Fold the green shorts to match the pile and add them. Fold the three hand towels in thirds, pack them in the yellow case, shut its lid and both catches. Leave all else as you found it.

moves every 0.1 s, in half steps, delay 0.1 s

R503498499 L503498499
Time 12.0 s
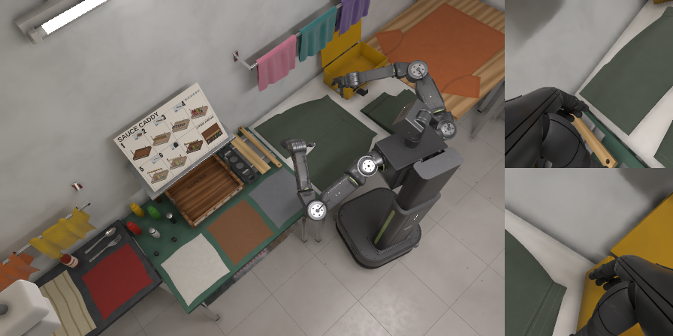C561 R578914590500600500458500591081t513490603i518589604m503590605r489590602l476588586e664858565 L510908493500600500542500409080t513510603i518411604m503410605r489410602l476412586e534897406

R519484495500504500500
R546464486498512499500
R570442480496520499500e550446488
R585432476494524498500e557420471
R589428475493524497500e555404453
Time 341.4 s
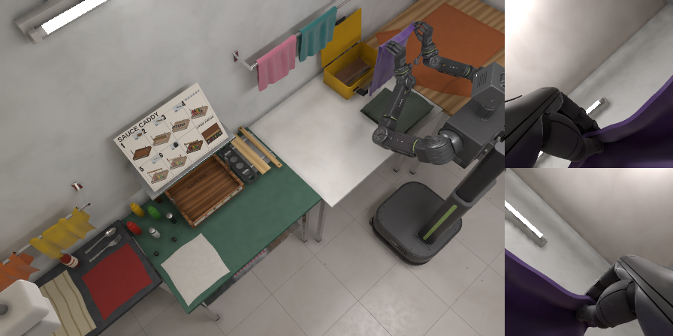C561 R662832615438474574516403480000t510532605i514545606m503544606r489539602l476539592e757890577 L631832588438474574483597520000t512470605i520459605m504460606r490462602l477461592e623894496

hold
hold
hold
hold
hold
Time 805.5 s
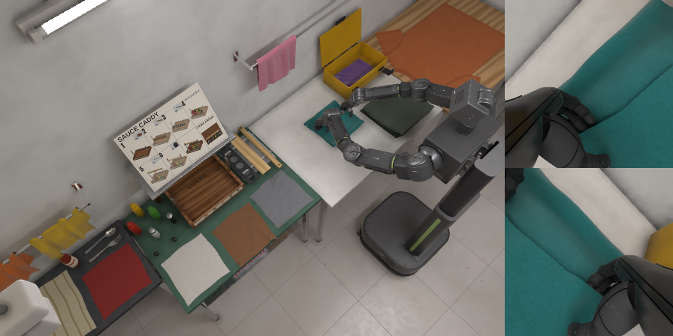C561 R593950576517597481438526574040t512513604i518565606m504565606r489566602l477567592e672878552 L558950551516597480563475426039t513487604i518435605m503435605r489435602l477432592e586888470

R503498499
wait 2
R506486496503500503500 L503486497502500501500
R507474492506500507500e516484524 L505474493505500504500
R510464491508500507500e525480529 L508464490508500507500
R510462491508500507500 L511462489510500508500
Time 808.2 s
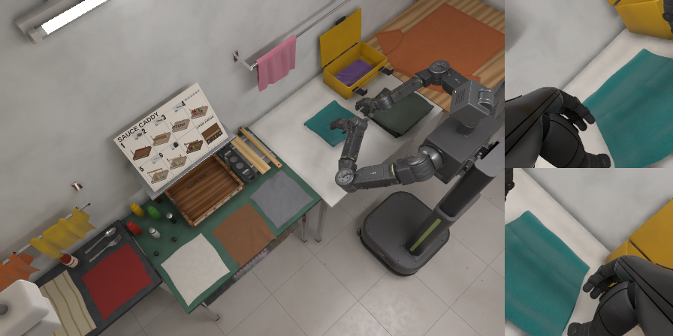C561 R607924559495600505436493576040t512513604i518565606m504565606r489566602l477567592e693867569 L575924532495600505565507424039t513487604i518435605m503435605r489435602l477432592e573889438

Le462414515
Le466414516
Le470410521
Le477412525
Le484424524
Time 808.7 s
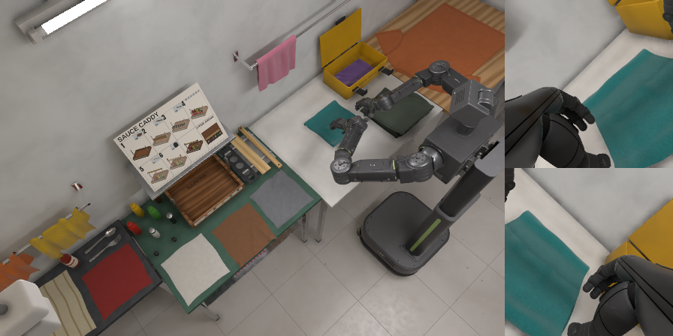C561 R607924559495600506436492576040t512513604i518565606m504565606r489566602l477567592e693867569 L575924532495600505565508424039t513487604i518435605m503435605r489435602l477432592e565868442

hold
L501498498
hold
hold
R503522499 L503522497
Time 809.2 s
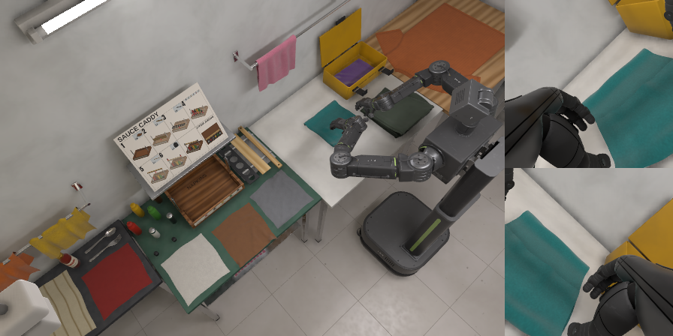C561 R607924559495600506436492576040t512513604i518565606m504565606r489566602l477567592e693867569 L575924532495600505565507424039t513487604i518435605m503435605r489435602l477432592e563862444

R503544497 L503544497
R503564497 L503564497
R503570497 L503568497e511532511
R503570497 L503570497e511532511
R505570498500500500500 L503568497e513534511
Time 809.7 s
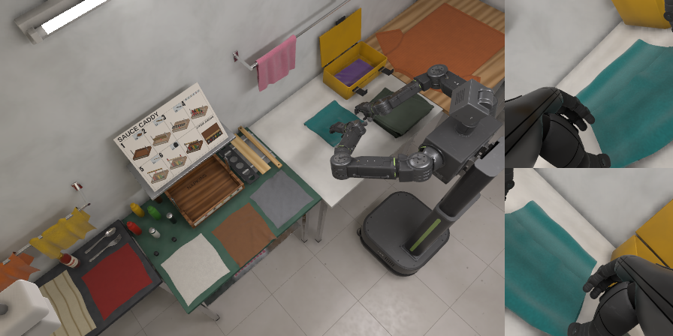C561 R607936559495600506436493576040t512513604i518565606m504565606r489566602l477567592e693873566 L575935531495600505565507424039t513487604i518435605m503435605r489435602l477432592e565868445

R505570498 L505570498e513536510
R505566498 L503566497e515534512
R503550499 L503552497
R503534499 L503534499
R503522499 L503520499
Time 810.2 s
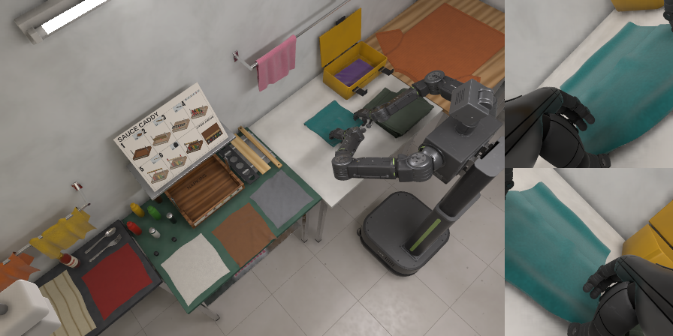C561 R608947559496600506436493576040t512513604i518565606m504565606r489566602l477567592e692879564 L576947531495600505565507424039t513487604i518435605m503435605r489435602l477432592e567873447

R503516497 L503516499
R503516499 L503516499
R503514499 L501514498
R502514501 L503514499
R501514498 L503512499
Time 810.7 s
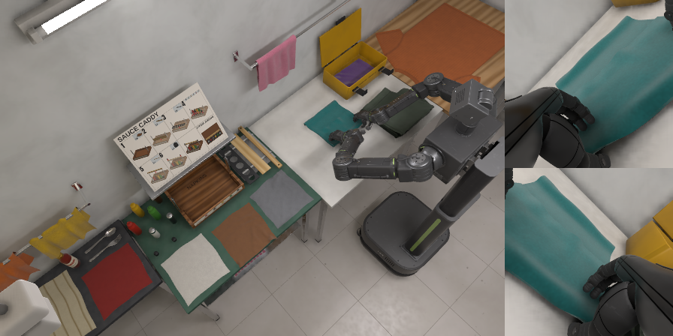C561 R608952559495600506436493576040t512513604i518565606m504565606r489566602l477567592e692881562 L576952531495600505565507424039t513487604i518435605m503435605r489435602l477432592e568876447

L503510499
hold
hold
hold
Rt500503501i500497500m500497500r500497500l500499500 Lt500497500i500502500m500502500r500503500l500503500
Rt500505501i500495500m500494500r500495500l500497500 Lt500495500i500505500m500504500r500505500l500505500
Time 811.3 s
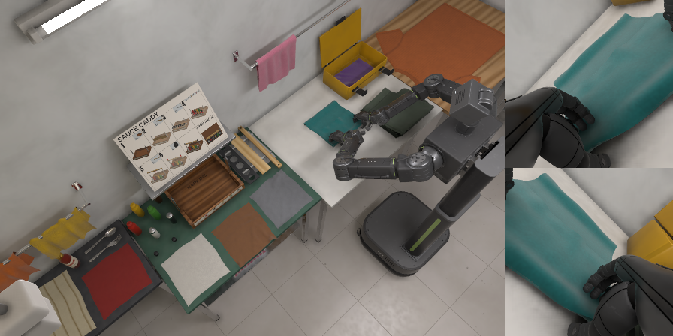C561 R608953559495600506436493576039t512513604i517565606m503565606r489565602l477567592e692882562 L576953531495600505565507424038t513486604i518435605m503435605r489435602l477433592e569877447

Rt500505500i500495500r500495500 Lr500505500l500505500
Rt500506500i500494500m500494500r500495500l500497500 Lt500496500i500504500m500504500r500506500l500505500
Rt500506500i500494500m500494500r500494500l500497500 Lt500496500i500504500m500504500r500506500l500505500
Ri500494500m500494500r500494500l500496500 Li500504500m500504500r500506500l500505500
Rt500505500i500494500m500494500r500494500 Lt500496500i500504500m500504500r500506500l500505500
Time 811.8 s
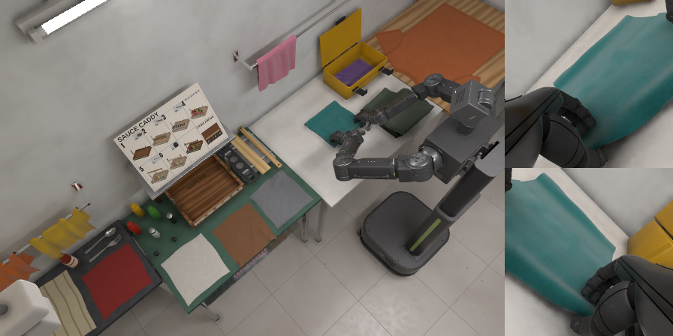C561 R608953558495600506436492576024t512521605i517558606m503557606r489557602l477562592e692882562 L576953531495600505565507424027t513480604i518440605m503441605r489443603l477440592e569877447

Rt500505500i500493500m500494500r500494500l500496500 Lt500496500i500504500m500504500r500506499l500505500
Rt500506500i500493500m500494500r500494500l500495500 Lt500496500i500504500m500504501r500506499l500505500
Rt500506499i500493499m500494499r500494500l500495500 Lt500496500i500504500m500504501r500506500l500505500
Rt500507499i500492499m500494499r500494500l500494500 Lt500496500i500504500m500504500r500505500l500505500
Rt500506499i500493499m500494499r500494500l500494500 Lt500496500i500505500m500505500r500505500l500505500
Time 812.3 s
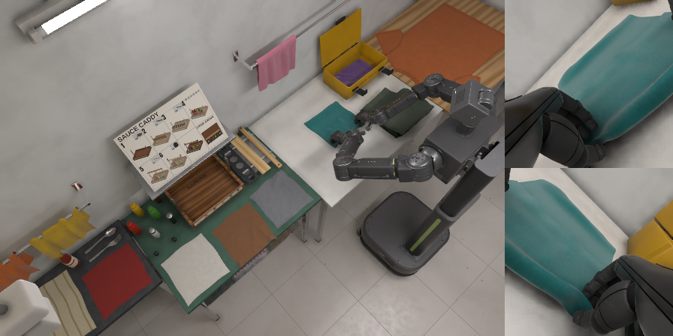C561 R608953558495600506436492576009t512528605i518549606m503549605r489547603l477555592e692882562 L576953531495600505565507424016t513475605i518445605m503446605r489452602l477449592e569877447

Rt500506500i500493500m500495500r500494500l500494500 Lt500495500i500505500m500506500r500506500l500505500
Rt500506500i500492499m500495500r500494499l500494500 Lt499494500i500506500r500505500l500505500
Rt500502499i500497499m500494500r500494499l500494499 Lt499493499i500507499m500507499r500506500l500505500
Rm500493499l500493499 L501502498t500492499i500508499m500507499r500505500l500505500
Rt500505498i500498499m500495499l501494500 Lt500496499i500507499m501502499l500505500
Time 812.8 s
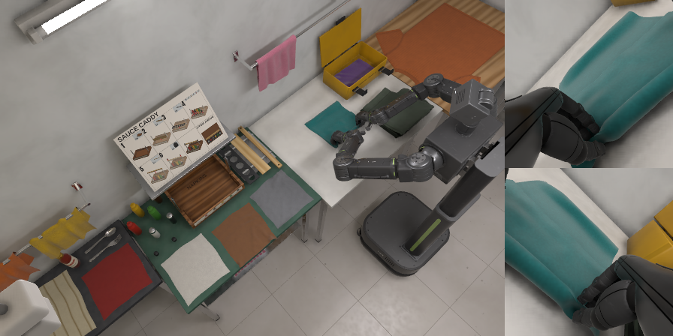C561 R608952558495600506436492576005t512526606i518544606m503543606r489539602l476545592e692882562 L576952531495600505565507424009t513473606i518452606m503450607r489460603l477457592e569877447

Rt501516496i499492497m500497498l501495500 Li500506500
Rt502525493i499489496m501496497 Li500506499
Rt503530489i499487494m501495496 Li499507498
Lt500491498i499504499m500503499r500499499l500498500
Ri499486494m500493496 Lt501483495i499507497m500505498
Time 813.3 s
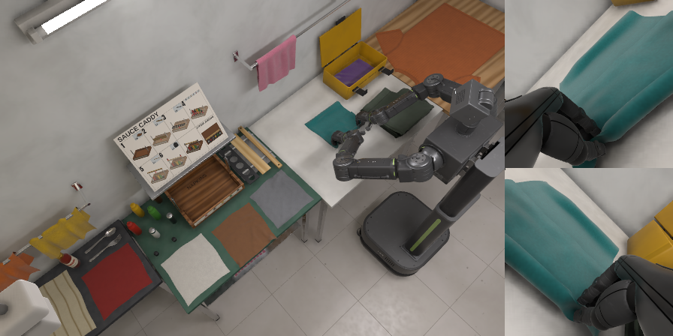C561 R608952558495600506436493576002t511529605i515544606m504544606r489538602l477540592e692882562 L576952531495600505565507424007t513473606i518457606m504450606r489461602l477460592e569877447

Ri501485494 Lt502476491i499511495m500507497l500499500
Lt502475490i499512495m500507497
hold
hold
Lt501476490
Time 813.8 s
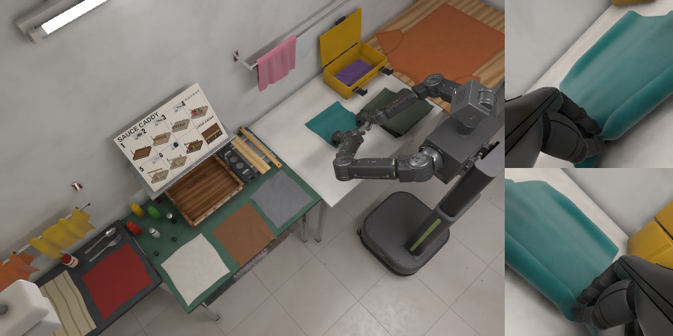C561 R608952558495600506436493576001t513529606i519542606m503543605r489538602l477540592e692882562 L576953531495600505565507424002t515471605i520458606m503453605r489461602l477459592e569877447

Lt501475490i496512495m500506498r500501500l500501500
hold
Li498513494
hold
Lm501505498
hold
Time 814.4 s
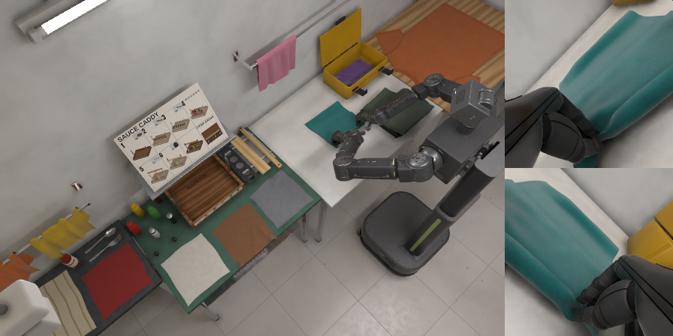C561 R608952558495600506436493576001t513529606i519542606m503543605r489538602l477540592e692882562 L576952531495600505565507424002t512470605i515457606m503454605r489462602l477460592e569877448

hold
hold
hold
hold
L500500500
R502502501
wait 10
R503502499
hold
hold
R501486503e498488506 L499484502
R498470506502500501500e498480510 L496468505502500501500
R494456509e497474512 L494456509
R492450510503500503500e499474513 L494450509504500501500
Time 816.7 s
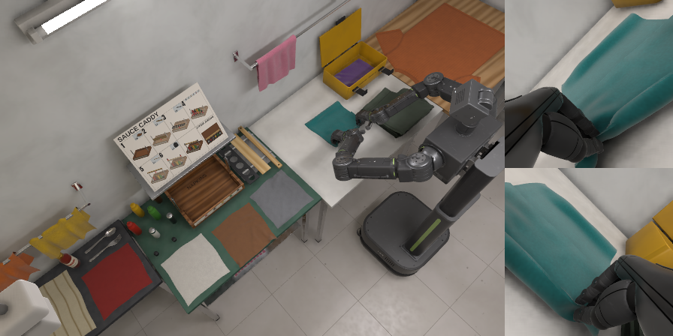C561 R607949559495600506436492576001t513529606i519542606m503543605r489538602l477540592e692879563 L575949532495600505565508424001t512469605i515457606m503454605r489462602l477460592e568875447

R494448510 L494448509
R494448510 L493450508503500503500t503476490
R494450509502500501500 L492450510
R494448510504500501500 L494448510e492472503
R491442512503500503500 L493442512503500503500e491466505
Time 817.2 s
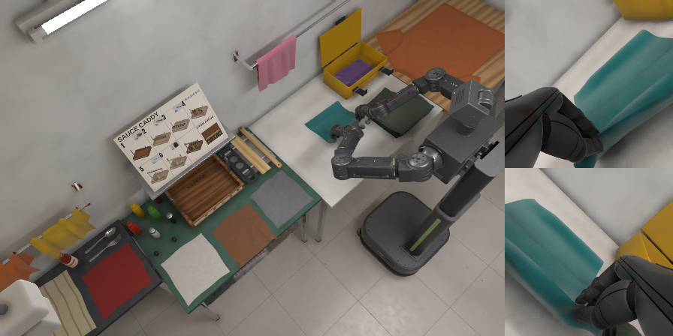C561 R605939561494600508436490576001t513529606i519542606m503543605r489538602l477540592e692874566 L573938534493599507565510424001t512469605i515456606m503454605r489462602l477460592e566870446

R490436515503500503500 L492434516
R489430517503500503500 L489430517505500504500
R491428518503500503500 L490426520
R489426517505500504500e496458511 L489428517503500503500
R489426517e496460509 L489426517503500503500
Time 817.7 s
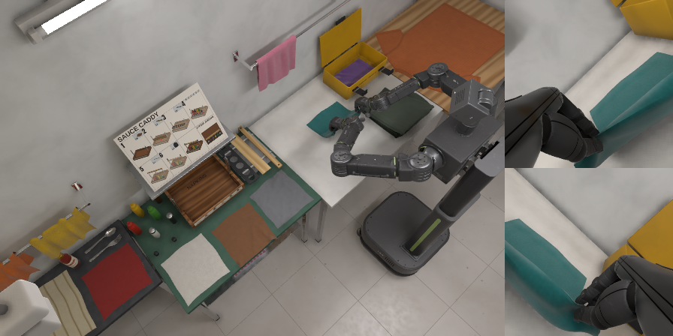C561 R603925565491599510436487576001t513529606i519542606m503543605r489538602l477540592e692868568 L571924538491599510564513425001t512469605i515456606m503454605r489462602l477460592e564863447

R489426517506500502500e494458509 L489426517505500504500
R489428517 L489426517
R491428518505500504500 L490428520503500503500
R491428518 L490426520503502503500
R495426517503500503500e500454506 L495428517e498466510
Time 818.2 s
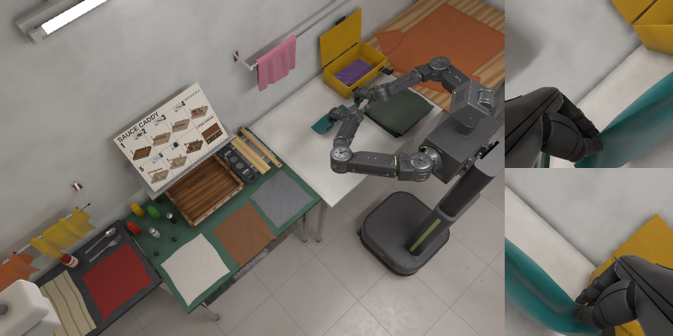C561 R600910569489599513436483575001t513530606i519542606m503543605r489538602l477540592e692860570 L568910542489599512564516425001t512469605i515456606m503454605r489462602l477460592e563856448

R499426514e500438506 L499426513503500503500e498462510
R502426512504500501500e500426506 L503426510
R503426510e502426505 L504426510504500501500e500476506
R504426510e504426501 L504426512e501470509
R504426510502500501500e503432499 L504428512502500501500e501468509
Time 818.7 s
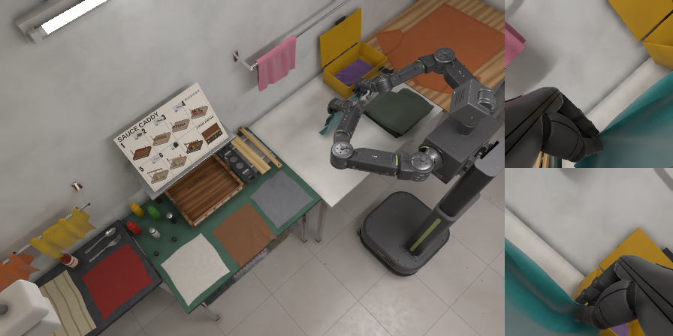C561 R600895572488598515437481575001t513530606i519542606m503543605r489538602l477540592e692846571 L568894545488598514564519425001t512469605i515456606m503454605r489462602l477460592e563850449

R504426512e507438498 L504428512501500503500e506464513
R504428510501500503500e508450497 L504426510e503466514
R504428510501500503500e509448495 L504426510503500503500e504468512
R503430510e507444492 L504430510
R502448507502500501500 L503450508
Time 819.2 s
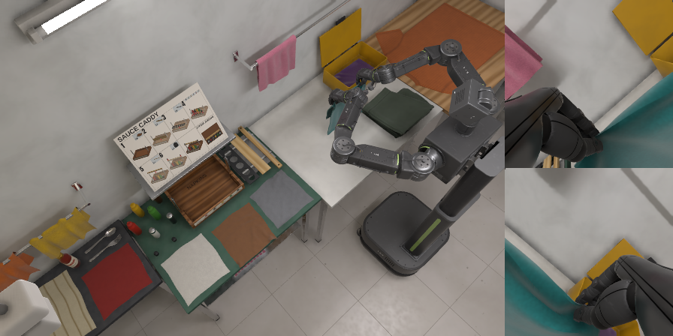C561 R600880575487598516437479575001t513530606i519542606m503543605r489538602l477540592e694834570 L568879548486598515563521425001t512469605i515456606m503454605r489462602l477460592e564842451

hold
L502490501
R503498499
hold
hold
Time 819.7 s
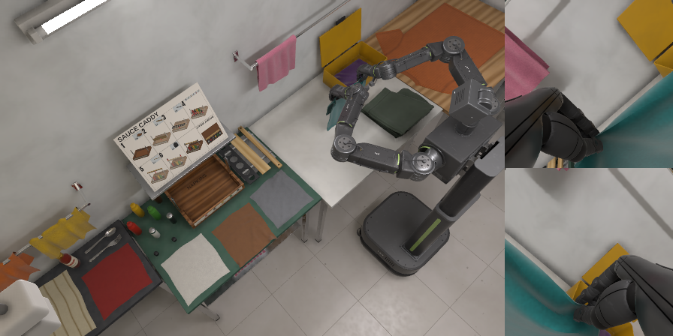C561 R600876575487598516437479575001t513530606i519542606m503543605r489538602l477540592e695831570 L568876548486598516563521425001t512469605i515456606m503454605r489462602l477460592e564841452

hold
hold
hold
hold
hold
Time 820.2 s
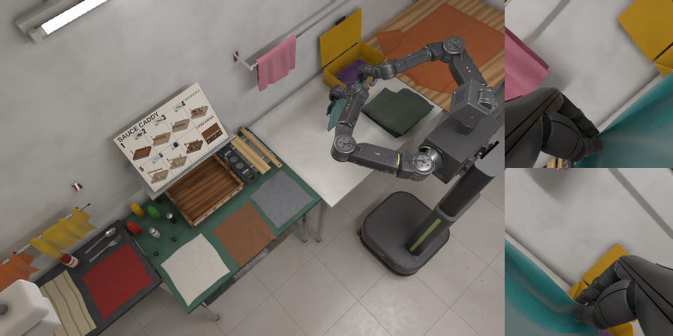C561 R600876575487598516437479575001t513530606i519542606m503543605r489538602l477540592e695831570 L568876548486598516563521426001t512469605i515456606m503454605r489462602l477460592e564841451

hold
hold
hold
hold
hold
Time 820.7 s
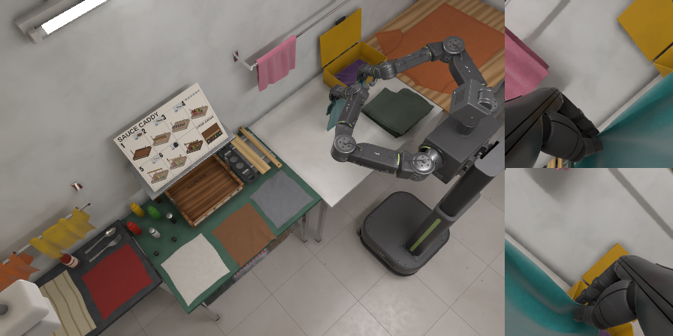C561 R600876575487598516437479575001t513530606i519542606m503543605r489538602l477540592e695831570 L568876548486598516563521426001t512469605i515456606m503454605r489462602l477460592e564841451

hold
hold
hold
hold
hold
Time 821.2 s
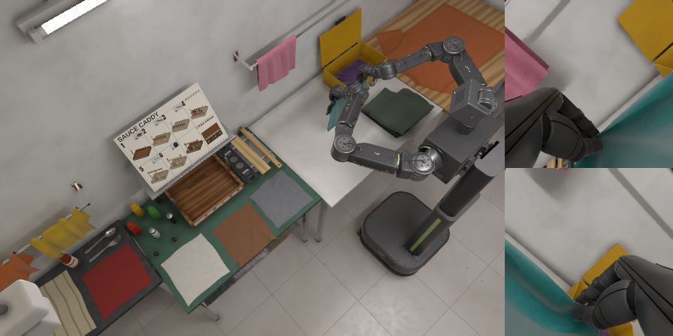C561 R600876575487598516437479575001t513530606i519542606m503543605r489538602l477540592e695831570 L568876548486598516563521426001t512469605i515456606m503454605r489462602l477460592e564841451

hold
hold
R518486503505500504500 L519486501505500504500e503488508
R534474507510500508500 L535474505510500508500e506472511
R548464510513500511500 L548464508513500511500e512454518
R552462510515498512500 L554462511513500511500e515450521
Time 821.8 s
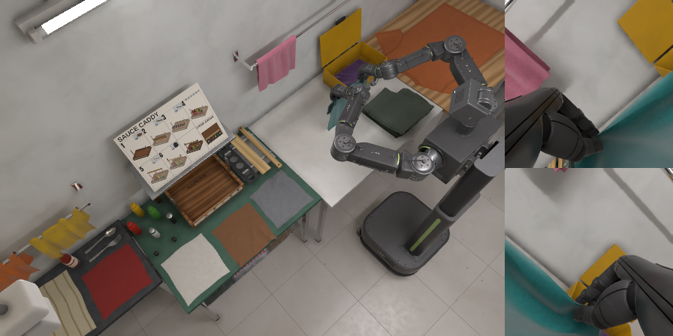C561 R601875576485597518437476574001t513530606i519543606m503543605r489538602l477540592e697830570 L570875549484597518563524426001t512469605i515456606m503454605r489462602l477460592e564839452

R554462511513500511500 L552462510513500511500e517450522
R552464510513500511500 L551462512513500510500i501515494e519448523
R550462509513500511500 L549462511513500511500e523446524
R550462509515500510500 L550462509513500511500e526444526
R550462509515500510500 L552462510515500512500e529444524
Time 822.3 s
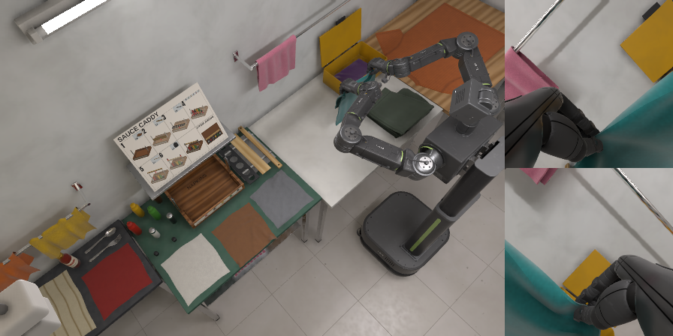C561 R613866579475593528440463571000t513530606i519543606m503543605r489538602l477540592e712828573 L581866552476593528560537429001t512469605i516456606m503454605r489462602l477460592e569826457

R552462510515500510500 L552462510515500512500e533444526
R550464509513500511500 L552462510515502512500e535444525
R551466512513500511500 L552464510513502511500e539444526
R552472516512500509500 L552472514512500509500e545448533
R554480521510500508500 L555482520508500507500e551452540
